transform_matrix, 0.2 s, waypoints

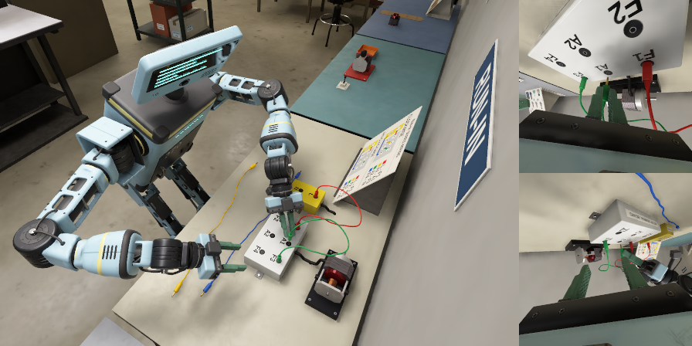R 573 -312 134, 62 62 -49, -70 71 1, 56. L 656 -144 100, 50 -50 -71, 71 70 0, 11. Base. Camera 819 -666 929, -32 61 -72, 87 49 2
right matrix: -0.351 -0.704 0.617 0.573 -0.341 0.710 0.616 -0.312 -0.872 0.006 -0.489 0.134; gripper: 0.056
left matrix: -0.493 0.713 0.499 0.656 0.506 0.701 -0.503 -0.144 -0.708 0.004 -0.706 0.100; gripper: 0.011
base: 0.000 0.000 0.000

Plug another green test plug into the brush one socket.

right matrix: -0.354 -0.705 0.615 0.573 -0.345 0.710 0.614 -0.312 -0.869 0.005 -0.494 0.134
left matrix: -0.469 0.713 0.521 0.655 0.485 0.701 -0.523 -0.144 -0.738 0.007 -0.675 0.089; gripper: 0.000
base: -0.001 0.000 0.000
